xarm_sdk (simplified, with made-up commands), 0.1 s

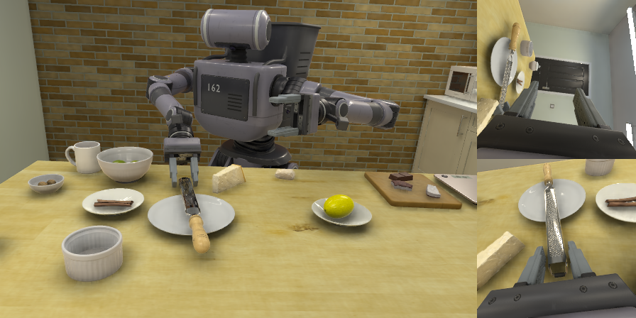R 593 221 21, 54 61 -58, 75 -66 1, 42. L 508 421 204, 96 -28 0, -1 -5 100, 64. Camera 1198 787 362, -79 -53 -32, -57 82 5
right.set_servo_cartesian([592.7, 221.4, 21.0, 178.8, -54.4, 49.6])
right.set_gripper_position(377)
left.set_servo_cartesian([508.3, 421.1, 203.9, 89.9, -2.7, 73.6])
left.set_gripper_position(577)

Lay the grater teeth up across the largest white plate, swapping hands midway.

right.set_servo_cartesian([593.6, 221.6, 18.9, 178.3, -54.9, 50.0])
right.set_gripper_position(486)
left.set_servo_cartesian([508.6, 421.1, 203.5, 89.9, -2.8, 73.5])
